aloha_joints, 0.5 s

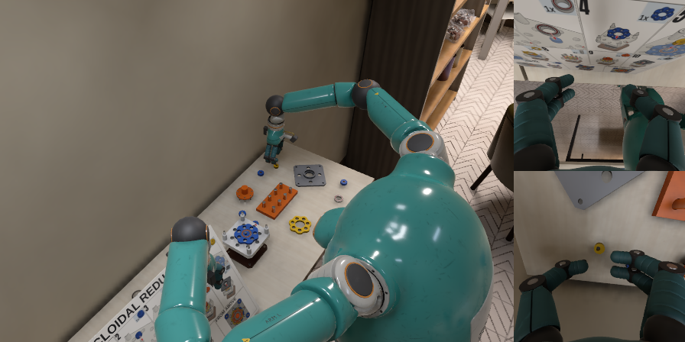R joints 81 62 -80 73 93 -74 -74, 552 -341 47, 0 0 -100, -19 98 0, 28, tips 0 -23 129, 12 22 130, -12 22 130. L joints 130 102 -115 134 -74 79 -40, 313 322 218, -2 0 -100, 0 -100 0, 73, tips 0 46 146, 12 -44 147, -12 -45 147. Torso joints 472. Base. Camera -83 642 1082, 43 -59 -69, -82 -58 -2
[2.277, 1.785, -2.009, 2.333, -1.284, 1.380, -0.696, 0.58, 0.000, 0.046, 0.146, 0.012, -0.044, 0.147, -0.012, -0.045, 0.147, 1.411, 1.090, -1.391, 1.276, 1.622, -1.292, -1.284, 0.22, 0.000, -0.023, 0.129, 0.012, 0.022, 0.130, -0.012, 0.022, 0.130, 0.472, 0.000, 0.000, 0.000]

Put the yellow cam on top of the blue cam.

[2.277, 1.785, -2.009, 2.333, -1.284, 1.380, -0.695, 0.58, 0.000, 0.046, 0.146, 0.012, -0.045, 0.147, -0.012, -0.044, 0.147, 1.369, 1.070, -1.387, 1.249, 1.614, -1.252, -1.302, 0.22, 0.000, -0.023, 0.129, 0.012, 0.022, 0.130, -0.012, 0.022, 0.130, 0.472, 0.000, 0.000, 0.000]
